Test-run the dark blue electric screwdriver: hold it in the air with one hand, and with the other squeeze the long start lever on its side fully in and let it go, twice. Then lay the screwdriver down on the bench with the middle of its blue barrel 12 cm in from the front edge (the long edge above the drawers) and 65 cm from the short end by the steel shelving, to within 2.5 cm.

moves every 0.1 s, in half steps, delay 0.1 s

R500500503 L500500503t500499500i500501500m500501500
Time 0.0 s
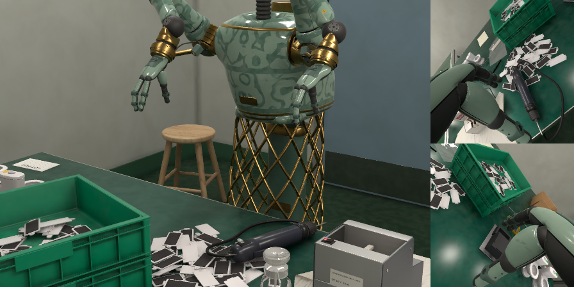C516 R465581630500600500439500421081t513490603i518589604m503590605e466517700 L555581601500600500561500579081t513510603i518411604m503411605e553504655

L499504502499498502500t500491501i500509501m500509500
L498508496498494506500t500489501i500513501m500512500
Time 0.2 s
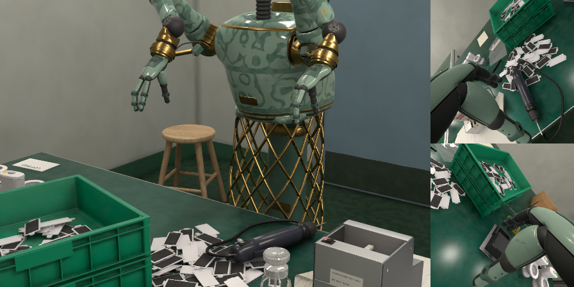C516 R465581630500600500439500421081t513490603i518589604m503590605e466517700 L555582601500600500561500579081t513510603i518412605m503411605e553504655

L496518489500486513500t500492501i500512501m500512500
L492528484500480520500t500495500i500505500m500505500
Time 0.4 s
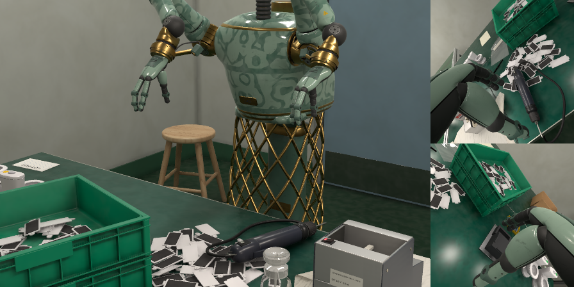C516 R465581630500600500439500421081t513490603i518589604m503590605e466517700 L554583599496600500558502581069t513502604i518421605m504419605e553504654

L493534480499476522500t500497500i500499500m500501500
L493538477497474523500t500489500i500505500m500502500
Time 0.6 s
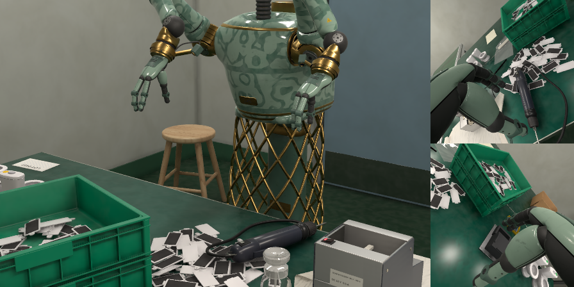C516 R465581630500600500439500421081t513490603i518589604m503590605e466517700 L553587597488599499551507586064t513500605i518424606m504423605e555505650

L491538478496474525500t500497500i500501500
L490538480498474526500t500490500i500507500m500504500
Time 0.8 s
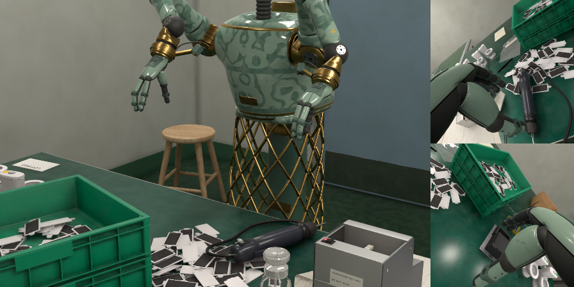C516 R465581630500600500439500421081t513490603i518589604m503590605e466517700 L552591594479598497541512591058t513495605i518425606m504423605e557507644

L491538478499474524500t500502500i500499500m500501500
L491538478497472523500
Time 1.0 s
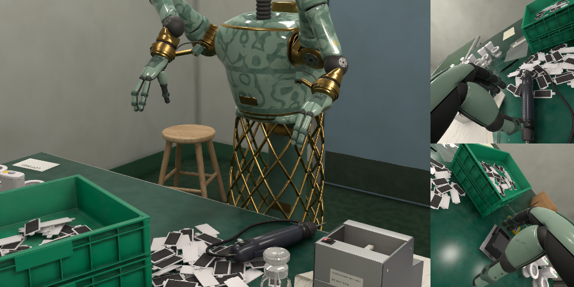C516 R465581630500600500439500421081t513490603i518589604m503590605e466517700 L550595591470595494530516594053t513492605i518428606m504425605e558510638

L491538478497472523500
L493538480496474525500
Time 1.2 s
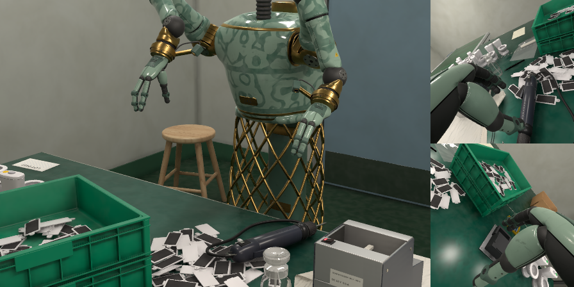C516 R465581630500600500439500421081t513490603i518589604m503590605e466517700 L549600588463592490518518597056t513494605i518426606m504425605e558515633

L493538480496474525500
L492538481499472524500
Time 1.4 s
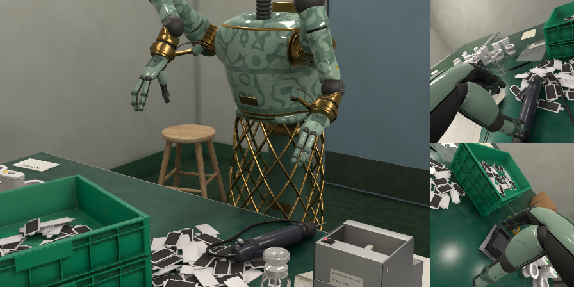C516 R465581630500600500439500421081t513490603i518589604m503590605e466517700 L548604585455588484507521598057t513495605i518426606m504425605e559520628

L492538481499474524500
L491538483498474526500
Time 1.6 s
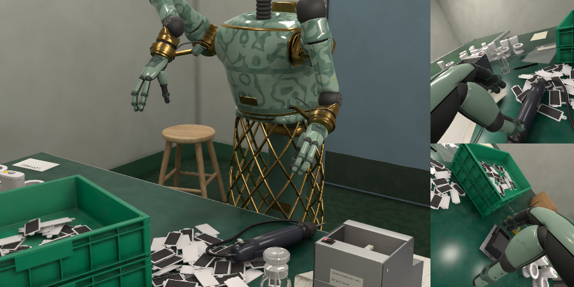C516 R465581630500600500439500421081t513490603i518589604m503590605e466517700 L547608583449583479494521598058t513495605i518426606m504425605e560525624

L491538483498474526500
L493538482497474523500
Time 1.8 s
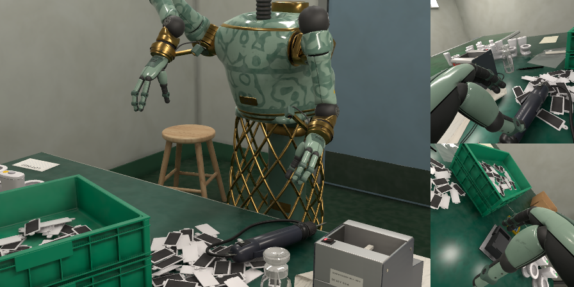C516 R465581630500600500439500421081t513490603i518589604m503590605e466517700 L546613580443578473482520596058t513495605i518426606m504425605e561531621

L493538482497474523500e496558482
L491538483499474524500
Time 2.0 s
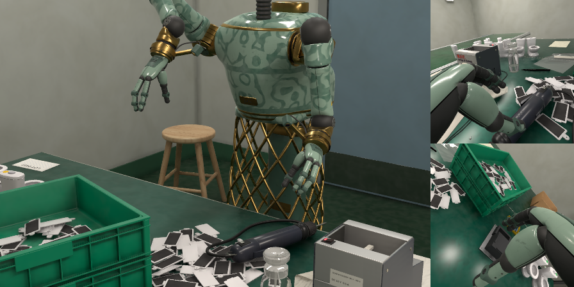C516 R465581630500600500439500421081t513490603i518589604m503590605e466517700 L545617577440572466471519594058t513495605i518426606m504425605e562537618

L491538483499474524500
L492538484499474524500
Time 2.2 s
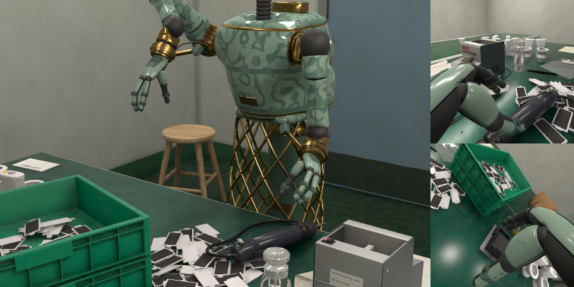C516 R465581630500600500439500421081t513490603i518589604m503590605e466517700 L544621575437566460459516590058t513495605i518426606m504425605e561544616

L492538484499474524500
L491538486497474523500
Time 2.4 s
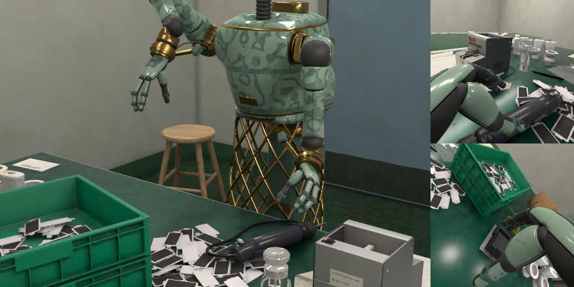C516 R465581630500600500439500421081t513490603i518589604m503590605e466517700 L543625572435560453449512585058t513495605i518426606m504425605e562550615

L493530490498480519500
L496518495499486512500
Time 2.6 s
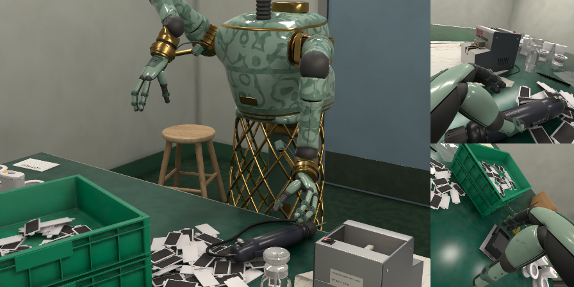C516 R465581630500600500439500421081t513490603i518589604m503590605e466517700 L542630570435553446440508580058t513495605i518426606m504425605e561556615

L500510497500492507500
hold
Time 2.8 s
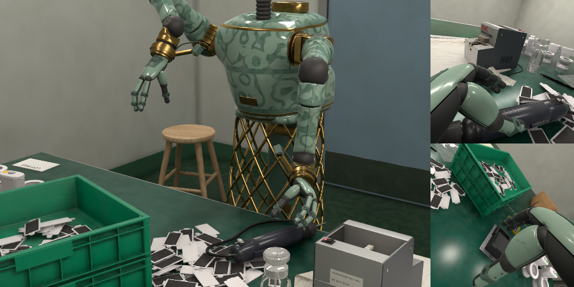C516 R465581630500600500439500421081t513490603i518589604m503590605e466517700 L542631569436551443436506577058t513495605i518426606m504425605e561559615

hold
hold
hold
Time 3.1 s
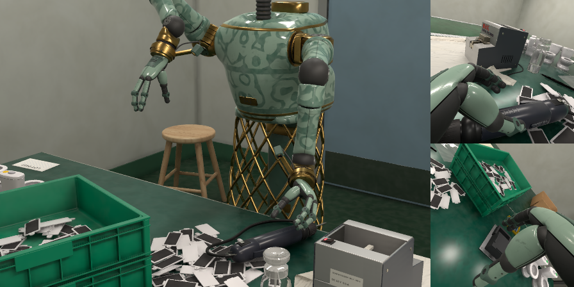C516 R465581630500600500439500421081t513490603i518589604m503590605e466517700 L542632569435550443436505577058t513495605i518426606m504425605e561560615

L499498504
L498496506
hold
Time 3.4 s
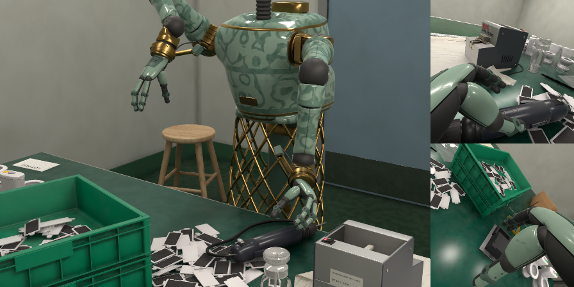C516 R465581630500600500439500421081t513490603i518589604m503590605e466517700 L542631569435550443436505577058t513495605i518426606m504425605e561560615

hold
L499500502
L497508500
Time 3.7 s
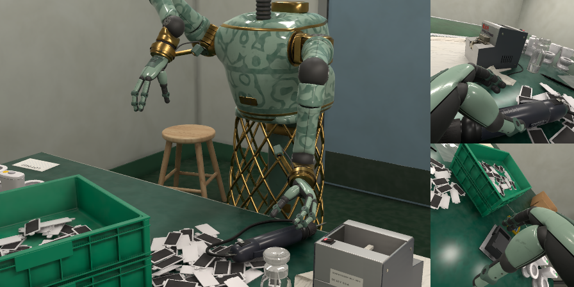C516 R465581630500600500439500421081t513490603i518589604m503590605e466517700 L541631569435550443436505577058t513495605i518426606m504425605e561560615

L494518498
L492526497
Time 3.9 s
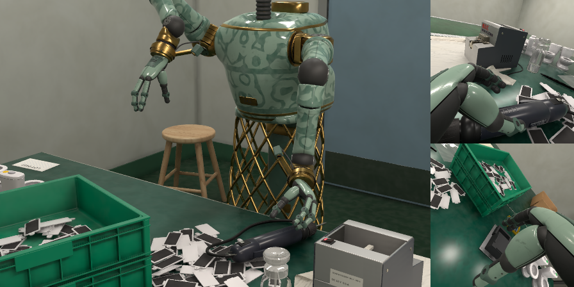C516 R465581630500600500439500421081t513490603i518589604m503590605e466517700 L541632569435550443436505577058t513495605i518426606m504425605e561561616

L491532496
L492532497
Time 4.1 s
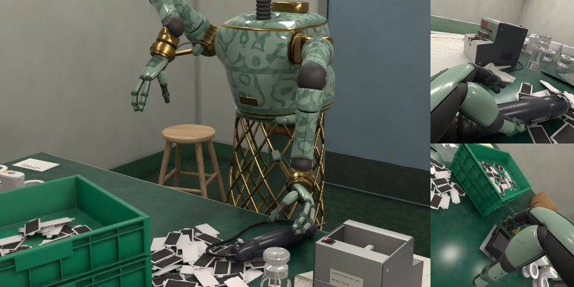C516 R465581630500600500439500421081t513490603i518589604m503590605e466517700 L540635568435550443436505577058t513495605i518426606m504425605e560564616

L496528499
L499520502
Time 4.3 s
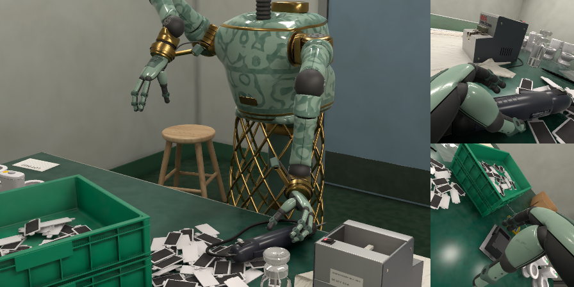C516 R465581630500600500439500421081t513490603i518589604m503590605e466517700 L539639567435550443436505577058t513495605i518426606m504425605e559568617

L499514502
hold
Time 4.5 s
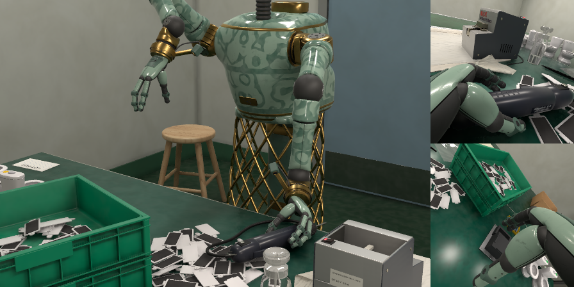C516 R465581630500600500439500421081t513490603i518589604m503590605e466517700 L539642567435550443436505577058t513495605i518426606m504425605e559571618

L500500503
hold
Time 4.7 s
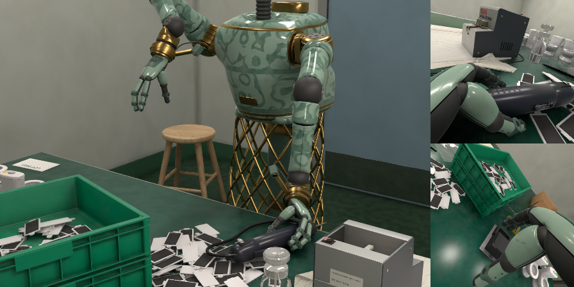C516 R465581630500600500439500421081t513490603i518589604m503590605e466517700 L539643567435550443436505577058t513495605i518426606m504425605e559572618

hold
Rt500505501i500495501m500495500 Lt500496500i500503500m500505500
hold
Rt500504501i500494501m500495500 Lt500496500i500504500m500505500
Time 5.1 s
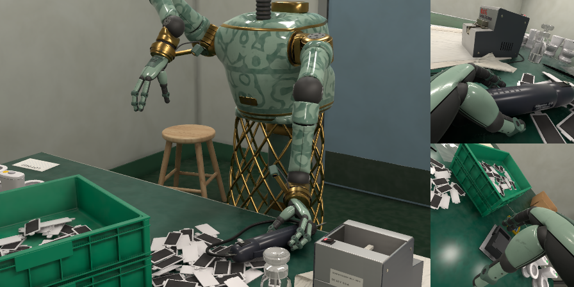C516 R465581630500600500439500421081t513490604i518588605m503589605e466517700 L539643567435550443436505577057t513495605i518426606m504426605e559572618

Rt500504500i500496500m500495500 Lt500496500i500504500m500505500
Rt500509501i500495501m500498500 Lt500496500i500504500m500505500
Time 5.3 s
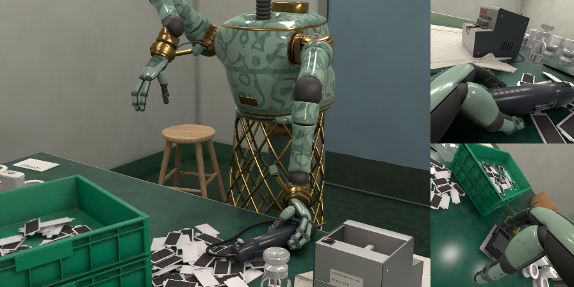C516 R465581630500600500439500421078t513494604i518584605m503585605e466517700 L539643567435550443436505577051t513492605i518428606m504430605e559572618

Rt500503500i500499500m500497500 Lt500496500i500504500m500505500
Rt500508501i500495501m500497500 Lt500496500i500504500m500505500
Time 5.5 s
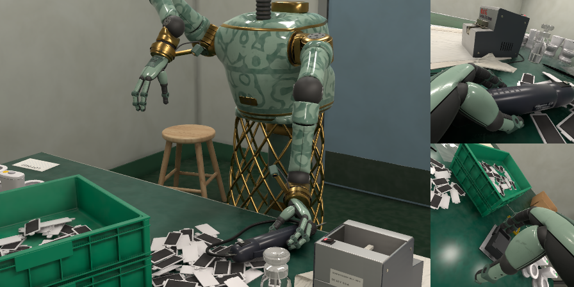C516 R465581630500600500439500421072t513497605i518581606m503583605e466517700 L539643567435550443436505577046t513490605i518431606m504432605e559572618

Rt500498499i500501499m500499500 Lt500496500i500505500m500505500
Rt500498500 Lt500496500i500505500m500505500
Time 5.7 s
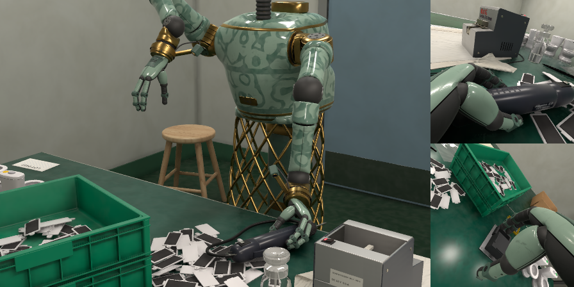C516 R465581630500600500439500421068t513500605i518580606m503581605e466517700 L539643567435550443436505577042t513488605i518433606m504435605e559572618

Ri500503499 Lt500496500i500506500m500505500
Lt500496500i500501500m500505500
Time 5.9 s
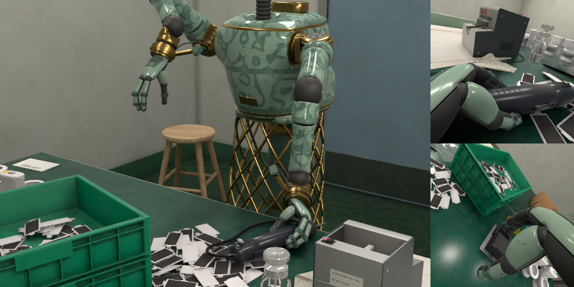C516 R465581630500600500439500421068t513500605i518580605m503581605e466517700 L539643567435550443436505577037t513486605i518436606m504438605e559572618

Rt500499500 Lt500494499i500505499m500502499
Lt501480495i500513497m500506498
